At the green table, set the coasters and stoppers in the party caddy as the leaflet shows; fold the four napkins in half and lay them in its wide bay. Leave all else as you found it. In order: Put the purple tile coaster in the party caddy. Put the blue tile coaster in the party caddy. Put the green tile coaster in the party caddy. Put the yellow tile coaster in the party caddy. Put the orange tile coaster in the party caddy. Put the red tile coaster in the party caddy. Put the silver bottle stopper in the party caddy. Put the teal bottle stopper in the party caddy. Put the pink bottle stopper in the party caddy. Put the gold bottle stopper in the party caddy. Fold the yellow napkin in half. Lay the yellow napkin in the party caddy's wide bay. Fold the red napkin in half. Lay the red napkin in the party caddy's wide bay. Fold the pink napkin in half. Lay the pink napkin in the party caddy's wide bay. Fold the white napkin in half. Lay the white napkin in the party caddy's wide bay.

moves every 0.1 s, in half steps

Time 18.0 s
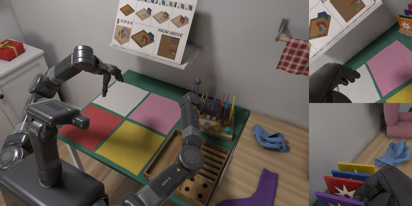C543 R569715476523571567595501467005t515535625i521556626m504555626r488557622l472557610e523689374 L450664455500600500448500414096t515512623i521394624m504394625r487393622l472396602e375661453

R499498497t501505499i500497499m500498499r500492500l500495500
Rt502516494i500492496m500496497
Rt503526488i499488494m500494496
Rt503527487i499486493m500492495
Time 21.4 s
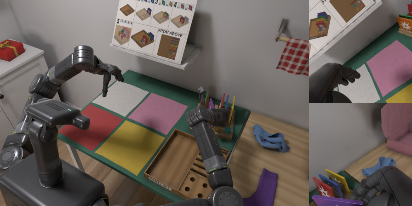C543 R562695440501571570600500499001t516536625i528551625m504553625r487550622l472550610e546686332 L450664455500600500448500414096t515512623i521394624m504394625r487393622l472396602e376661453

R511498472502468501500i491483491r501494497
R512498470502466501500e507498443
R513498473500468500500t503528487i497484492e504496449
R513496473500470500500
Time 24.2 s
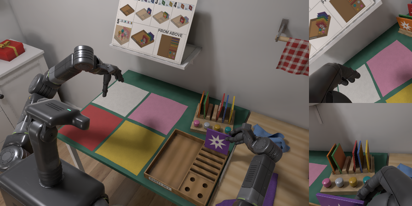C543 R573706417439570537552500585001t515538624i519554626m504553626r488548621l472550610e547691315 L450664455500600500448500414096t515512623i521394624m504394625r487393622l472396602e375661453

hold
R497496501500498500500
hold
R496494500
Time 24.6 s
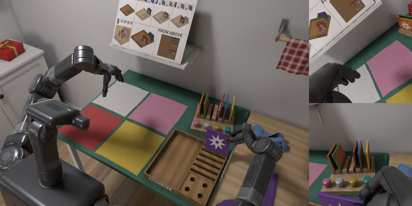C543 R573706417439570537552500586001t515538624i517555626m504553626r488547620l472550610e547691315 L450664455500600500448500414096t515512623i521394624m504394625r487393622l472396602e375661453

Ri503483493r500501501
hold
hold
R498498499503500499500t501526488i500482491m501491495r500499500
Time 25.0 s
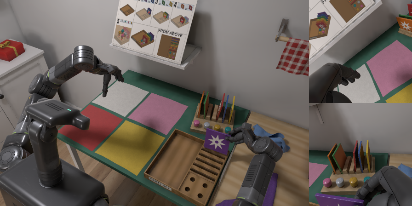C543 R573706417439570537552500586001t515538624i520555626m504554626r488548621l472550610e547691315 L450664455500600500448500414096t515512623i521394624m504394625r487393622l472396602e375661453

R498498499505500498500
R496498498510500498500
R497498496514498498500
R497500496514498498500
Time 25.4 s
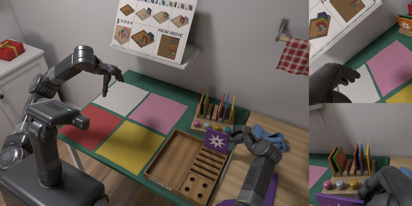C543 R573706417440569541551494586001t515538624i519555625m505553626r488548621l472550610e547693313 L450664455500600500448500414096t515512623i521394624m504394625r487393622l472396602e375661453

R496500498517498497500
R496500498517498497500
R499502497514498498500
R499502497512498497500
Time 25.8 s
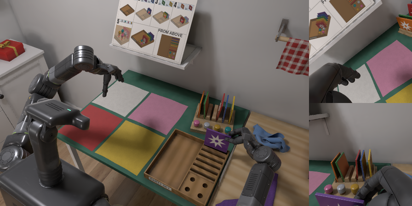C543 R573707417441565547550484585001t515538624i519555625m505553626r488548621l472550610e546696310 L450664455500600500448500414096t515512623i521394624m504394625r487393622l472396602e375661453

R499502497510498498500
R496502498507500499500
hold
hold
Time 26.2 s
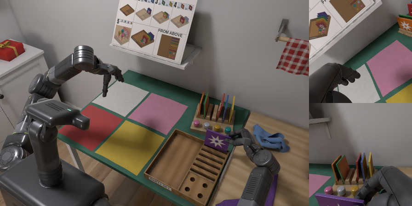C543 R573708417441563550549479584001t515538624i519555625m505553626r488548621l472550610e546697309 L450664455500600500448500414096t515512623i521394624m504394625r487393622l472396602e375661453

R498498499
hold
Rt500526488i500482492
hold
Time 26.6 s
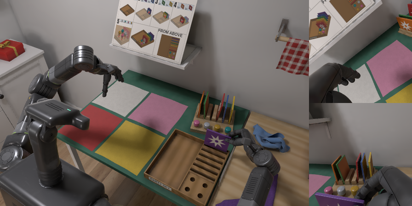C543 R573708417441563550549479584001t515538624i520554625m505554626r488548621l472550610e546697309 L450664455500600500448500414096t515512623i521394624m504394625r487393622l472396602e375661453

hold
R497498501498502499500
R496498500496504498500
R496500498494506499500
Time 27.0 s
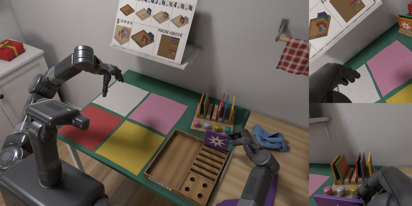C543 R573708417442564550550480584001t516538624i522554625m505554626r488549622l472550610e546697309 L450664455500600500448500414096t515512623i521394624m504394625r487393622l472396602e375661453

R496502498496506500500
R498504499496506498500
R498510499
R498514499
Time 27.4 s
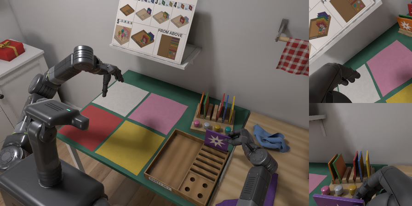C543 R573708417444566551553481582001t516538624i522554625m505554626r488549622l472550610e546696308 L450664455500600500448500414096t515512623i521394624m504394625r487393622l472396602e375661453

R498518499497500501500
R501522498t498526488r501497499
R500526500
R498530499
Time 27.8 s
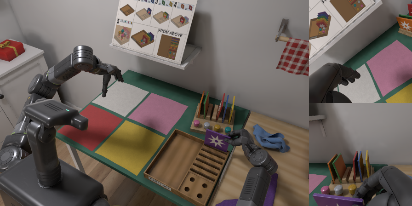C543 R573709417444565552554481582001t517539624i523554626m505554626r488549622l472550610e546697308 L450664455500600500448500414096t515512623i521394624m504394625r487393622l472396602e375661453

R498534499t501526488i497484493m500492496r500496498
R498538499
R498540499
R496540498
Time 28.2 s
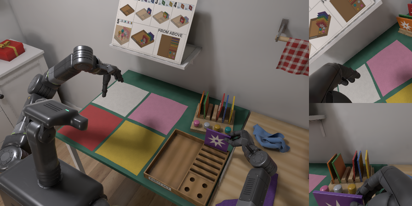C543 R573710417444565552554480582000t522542622i520557626m505556626r487550622l472550610e545698308 L450664455500600500448500414096t515512623i521394624m504394625r487393622l472396602e376661453

R496542498
R495542497
R495538497
R495538497
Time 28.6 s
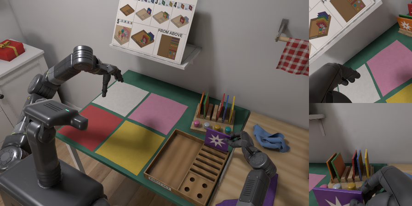C543 R573712417444564553554480582000t524545621i520559627m505558627r488545620l472550610e545698308 L450664455500600500448500414096t515512623i521394624m504394625r487393622l472396602e376661453

R496536500
hold
hold
Rt494518491m500487494
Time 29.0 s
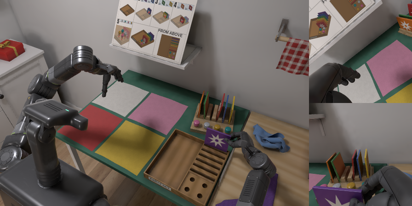C543 R573712417444564553554480582000t525546621i520560627m504558627r488545620l472550610e545699308 L450664455500600500448500414096t515512623i521394624m504394625r487393622l472396602e376661453

hold
R495530497
R495526497
R495518497
R495508497
R495500497
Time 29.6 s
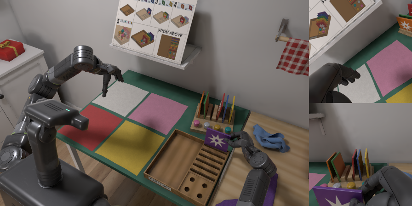C543 R573712417444565552554480582000t524546621i520560627m504558627r488545620l472550610e545698308 L450664455500600500448500414096t515512623i521394624m504394625r487393622l472396602e376661453

R495492497
R495486496e503486499
R497482496t496519491m501490495
R497482496m500494497
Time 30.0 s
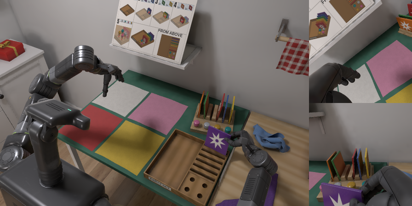C543 R573710416444566550554482583000t525545621i519559627m504553625r488545620l472550610e546696307 L450664455500600500448500414096t515512623i521394624m504394625r487393622l472396602e376661453

R497488496
hold
R498496499
hold
hold
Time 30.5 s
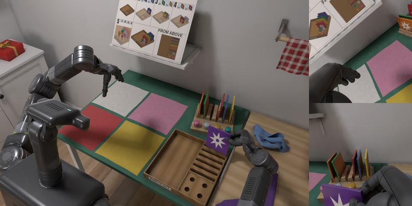C543 R573709416444566550553482583000t525545621i519559627m503553625r488545620l472550610e546696307 L450664455500600500448500414096t515512623i521394624m504394625r487393622l472396602e375661453

Rt494520490i501478491m501496498
hold
R496500500
Ri492481492m501492496
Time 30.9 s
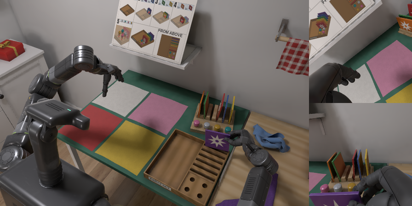C543 R573709416444566550553482583001t524542623i530557626m504558627r488545620l472550610e546696307 L450664455500600500448500414096t515512623i521394624m504394625r487393622l472396602e375661453

hold
R498496499t497524488m500489495
Rt500524488r500502501
hold
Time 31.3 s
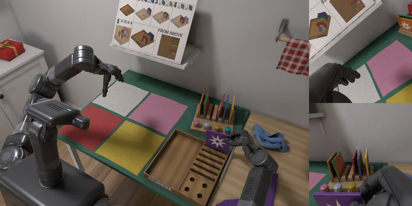C543 R573710416444566550553482583000t521543622i522558627m503557627r488543619l472550610e546696307 L450664455500600500448500414096t515512623i521394624m504394625r487393622l472396602e375661453

hold
R496498498500502500500t502524488
R497500496501504503500
R497500496503504504500
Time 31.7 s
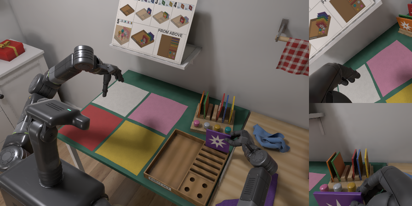C543 R573710416444566551555483582000t521543622i522559627m503557627r489543619l472550610e546696306 L450664455500600500448500414096t515512623i521394624m504394625r487393622l472396602e375661453

R497500496502504505500r499504503
R495500496502506505500t503524488r499505503
R495502496502506505500
R495502496503506504500
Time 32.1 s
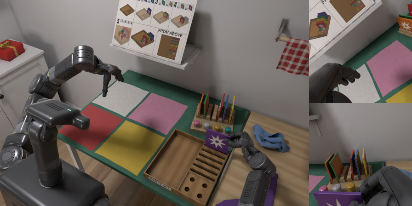C543 R573711416444563554558484580000t521543622i522559627m503557627r489543619l472550610e545696304 L450664455500600500448500414096t515512623i521394624m504394625r487393622l472396602e375661453

R497500496503506504500t503524487i498479492
R497500496500504504500
R497498496500504504500
R496498498t503525487i495478491
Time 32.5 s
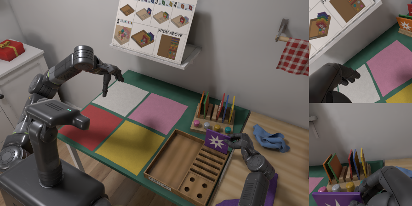C543 R573711415444561556561485577000t523543622i525558627m503557627r489544620l472550610e545696302 L450664455500600500448500414096t515512623i521394624m504394625r487393622l472396602e375661453

hold
Rt502525487i492477490
Ri489476489r500498499
hold
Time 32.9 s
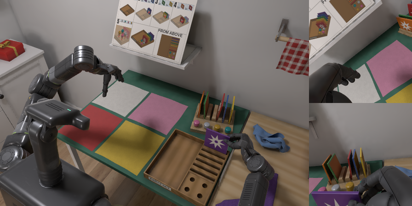C543 R573711415444561557562485577000t525542623i526558627m503555626r488546621l472550610e545696302 L450664455500600500448500414096t515512623i521394624m504394625r487393622l472396602e375661453

Rt501526486i494477490m501493497r500499500
R498496499i497477490m501496498r499504502
R500498500i499479492m501497499
Ri504482494m501495497r500499499l500499500
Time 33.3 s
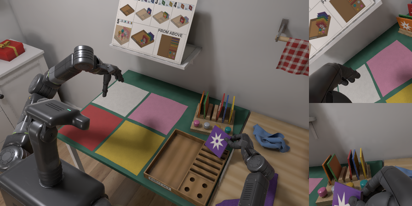C543 R573711415444561557562485577000t529548620i516558626m504550624r488547621l472550610e545696302 L450664455500600500448500414096t515512623i521394624m504394625r487393622l472396602e375661453

R499500502t497520490
R499502502
R500504500t494519490i502479492m500498500
R498506499
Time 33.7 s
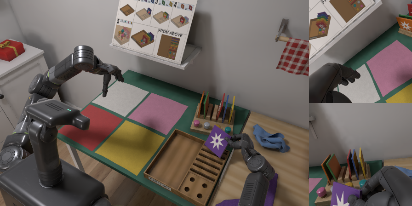C543 R573712416444560557562485577000t531549620i519559627m505546622r488544620l472549610e545697303 L450664455500600500448500414096t515512623i521394624m504394625r487393622l472396602e375661453

R496510500
R496510500t491519490i498478491
hold
R492508503
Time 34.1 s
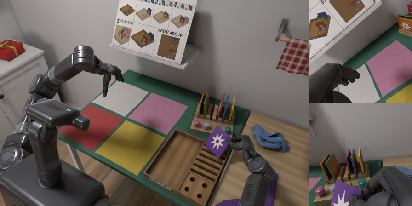C543 R574713415444560557562485577000t530550619i516557626m505545622r488544620l472549610e545697303 L450664455500600500448500414096t515512623i521394624m504394625r487393622l472396602e375661453

Rt489515493r500504501l501504500
R493504501
hold
hold
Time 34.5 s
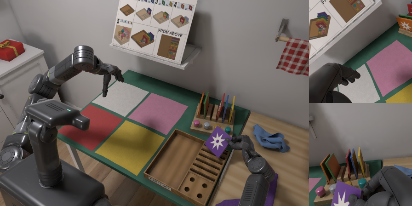C543 R574713415444560557562484577000t530550620i516557626m505544622r488548621l473552610e545697303 L450664455500600500448500414096t515512623i521394624m504394625r487393622l472396602e375661453

R492502503
R492500503
R493494501
R495490502
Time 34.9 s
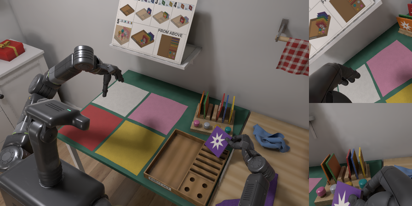C543 R574713415444560557562485577000t530550620i516557626m505544622r488548621l473553610e545697303 L450664455500600500448500414096t515512623i521394624m504394625r487393622l472396602e375661453

R496486500r500499499l500498500
R496482498l500496500
R499480497
R498480499
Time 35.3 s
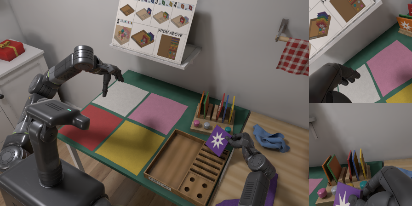C543 R573710415444561557562485577000t530549620i516557626m505544622r488547620l473549610e545696303 L450664455500600500448500414096t515512623i521394624m504394625r487393622l472396602e375661453

R498484499
R498488499
R498492499
hold
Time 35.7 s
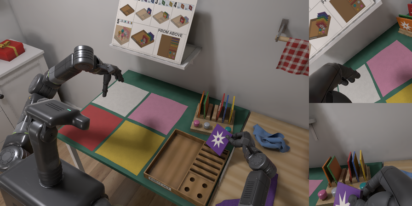C543 R574709415444561557562485577000t530549620i516557626m505544622r488547620l473549610e545696303 L450664455500600500448500414096t515512623i521394624m504394625r487393622l472396602e375661453

hold
R496496498
R495496496 B501500500
R493496490 B504500500
R491496487 B507500500
R488498483 B510500500
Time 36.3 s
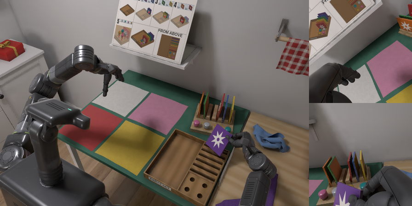C543 R573708415444561557562485577000t530549620i516557626m505544622r488547620l473549610e546695303 L451664456500600500448500414096t515512623i521394624m504394625r487393622l472396602e376661454

R485498480 B513500500
R482496476 B514500500
R481496474 B515500500
R482494472 B515500500
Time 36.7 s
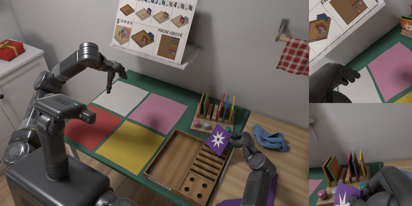C543 R573709415444561557562485577000t530549620i516557626m505544622r488547620l473549610e547694301 L454664461500600500448500414096t515512623i521394624m504394625r487393622l472396602e379661459

R482494472 B515500500
R482496476 B514500500
R485498480 B512500500
R488496483 B510500500
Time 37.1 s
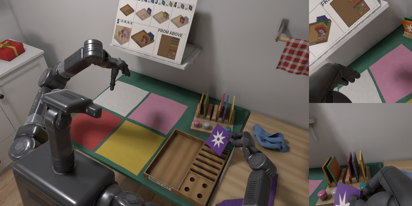C543 R574709416444561557562485577000t530549620i516557626m505544622r488547620l473549610e549691300 L457664466500600500448500414096t515512623i521394624m504394625r487393622l472396602e382661464

R489496486 B507500500
R492494489 B504500500
hold
hold
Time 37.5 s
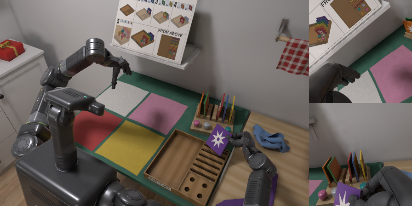C543 R574709415444561557562485577000t530549620i516557626m505544622r488547620l473549610e549690300 L458664468500600500448500414096t515512623i521394624m504394625r487393622l472396602e383661466

hold
hold
R497496501503498499500
R498496499
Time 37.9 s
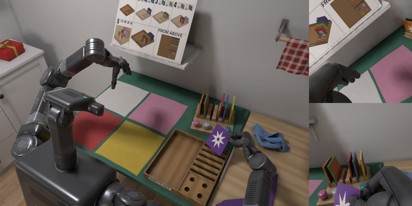C543 R573708415444560557561484577000t530549620i516557626m505544622r488547620l473549610e549690300 L458664468500600500448500414096t515512623i521394624m504394625r487393622l472396602e383661466

R498496499505494498500
R498496499509492495500
R497498501511488494500
R497498501512486493500
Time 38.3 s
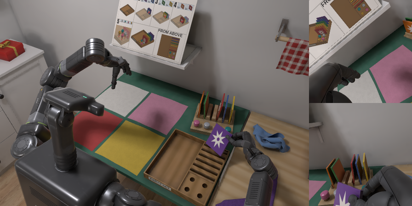C543 R574708415443559557557478580000t530549620i516557626m505544622r488547620l473549610e550691301 L458664468500600500448500414096t515512623i521394624m504394625r487393622l472396602e383661466

R497498501512486493500
R498496499514486493500
R498498499514484493500
R498498499514486493500
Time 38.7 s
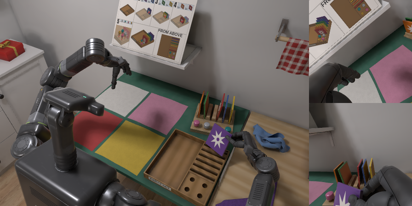C543 R574709415440557556547468583000t530549620i516557626m505544622r488547620l473549610e550695304 L458664468500600500448500414096t515512623i521394624m504394625r487393622l472396602e383661466

R497498501512486493500
R497496501513486491500
R497496501515484492500e502534529
R499496502514484493500
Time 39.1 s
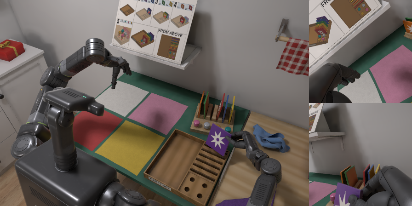C543 R574709416437555555535457583000t530549620i516557626m505544622r488547620l473549610e550700308 L458664468500600500448500414096t515512623i521394624m504394625r487393622l472396602e383661466

R499498502514484493500e497540534
R497496501515486492500e496540536
R497500501514486493500
R498496499512484493500e498528541
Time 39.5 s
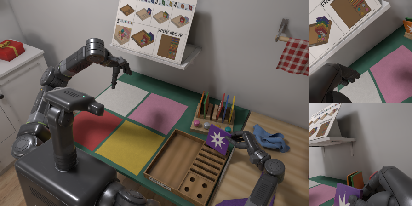C543 R574709416434553554524447582000t530549620i516557626m505544622r488547620l473549610e550707315 L458664468500600500448500414096t515512623i521394624m504394625r487393622l472396602e383661466

R498498499512484493500 L496498498
R497496501515484492500
R497496501515484492500
R497496501515484492500
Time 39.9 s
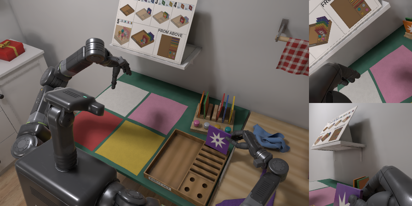C543 R574709416431552551512439578000t530549620i516557626m505544622r488547620l473549610e550711322 L458664468500600500448500414096t515512623i521394624m504394625r487393622l472396602e383661466

R497496501512486493500t491516492
R497496501512486493500
R497498501512486493500
R497498501512486493500
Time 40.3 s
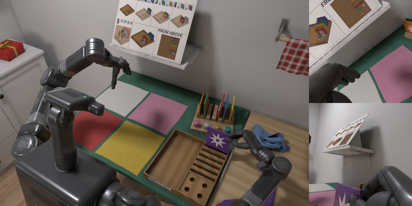C543 R574709416429551548500431573000t530550620i516557626m505544622r488547620l473549610e550711330 L458664468500600500448500414096t515512623i521394624m504394625r487393622l472396602e383661466

R497498501511488494500
R497498501511490496500
R498500499508492497500
R498502499504494497500
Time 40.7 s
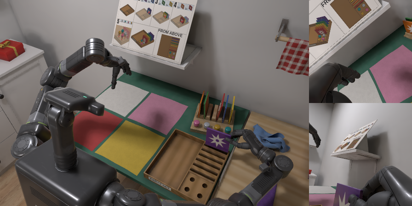C543 R574709417427550547493426567000t530550620i516557626m505544622r488547620l473549610e550710337 L458664468500600500448500414096t515512623i521394624m504394625r487393622l472396602e383661466

hold
R496500500501498498500
hold
hold
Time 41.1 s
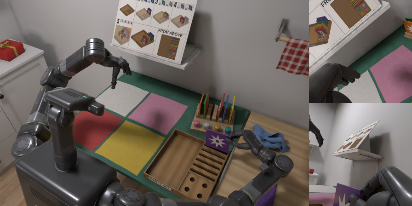C543 R574710417427551546490426566000t530550620i516557626m505544622r488547620l473549610e550710339 L458664468500600500448500414096t515512623i521394624m504394625r487393622l472396602e383661466

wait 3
R497494496
hold
R496494498
hold
hold
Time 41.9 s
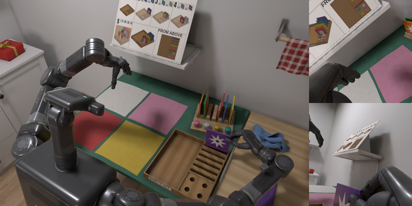C543 R574710417427551546490426566000t530550620i516557626m505544622r488547620l473549610e550710338 L458664468500600500448500414096t515512623i521394624m504394625r487393622l472396602e383661466

R496498498502502501500
hold
R496498498502502501500
R494498499502502501500
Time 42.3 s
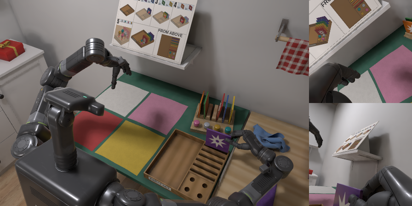C543 R574710417427550547492425566000t530550620i516557626m505544622r488547620l473549610e550710337 L458664468500600500448500414096t515512623i521394624m504394625r487393622l472396602e383661466

R494502499504502502500
R494502499
R496502500
R496504500501500503500
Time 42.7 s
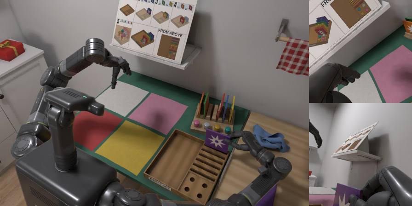C543 R573711417427549548493424565000t530550620i516557626m505544622r488547620l473549610e549712337 L458664468500600500448500414096t515512623i521394624m504394625r487393622l472396602e383661466

R496506498
R497506496501500503500
R499504497504500502500
R499504497503500504500
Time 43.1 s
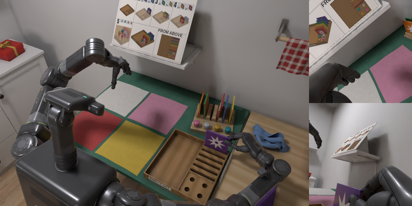C543 R573713417426547549494423564000t530550620i516557626m505544622r488547620l473549610e549713337 L458664468500600500448500414096t515512623i521394624m504394625r487393622l472396602e383661466

R499504497503500504500
R499506497
R498506499501500503500
R498504499501500503500
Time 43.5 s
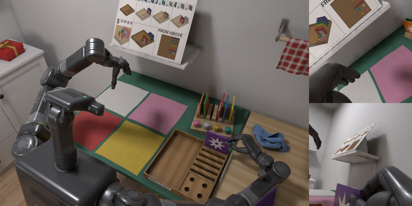C543 R574715416425544549496423563000t530550620i516557626m505544622r488547620l473549610e548713338 L458664468500600500448500414096t515512623i521394624m504394625r487393622l472396602e383661466

hold
hold
hold
R496498498
R496502498
